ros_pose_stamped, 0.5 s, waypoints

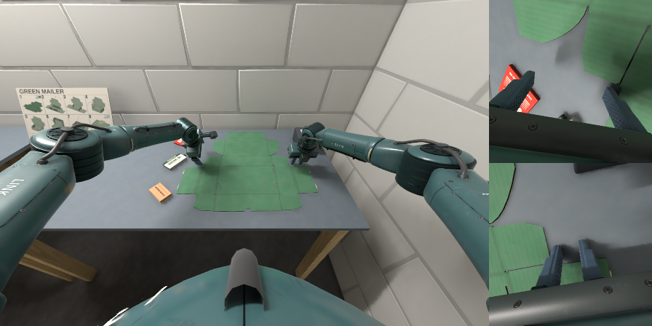R 669 -238 15, 35 0 -94, 2 -100 0, 25. L 706 202 40, 49 1 -87, -87 0 -49, 99. Base. Head 0 42. Camera 111 0 509, 74 0 -67, 0 -100 0
right_pose: {position: {x: 0.6690, y: -0.2377, z: 0.0148}, orientation: {x: 0.984, y: 0.008, z: 0.179, w: 0.000}}
right_gripper: {position: 0.0248}
left_pose: {position: {x: 0.7059, y: 0.2024, z: 0.0398}, orientation: {x: -0.685, y: 0.683, z: -0.176, w: 0.180}}
left_gripper: {position: 0.0994}
base: {forward: 0.0000, left: 0.0000, turn_left: 0.000}
head: {pan: -0.001, tilt: 0.735}

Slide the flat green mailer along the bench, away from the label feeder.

right_pose: {position: {x: 0.6199, y: -0.2397, z: 0.0138}, orientation: {x: 0.985, y: 0.008, z: 0.175, w: 0.000}}
right_gripper: {position: 0.0250}
left_pose: {position: {x: 0.6592, y: 0.1902, z: 0.0392}, orientation: {x: -0.685, y: 0.683, z: -0.175, w: 0.182}}
left_gripper: {position: 0.1000}
base: {forward: 0.0003, left: 0.0001, turn_left: 0.000}
